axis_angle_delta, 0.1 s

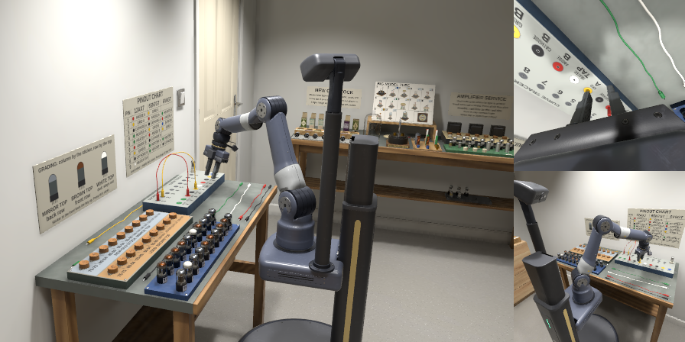R 492 -269 116, 24 15 -96, -88 44 -15, 30. Base. Camera -168 1675 767, 21 -93 -29, -97 -23 3

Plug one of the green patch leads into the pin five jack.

position: -1.5 -3.9 0.1; rotation: -0.91 0.32 0.27 9.4
base: 0.0 0.0 0.0
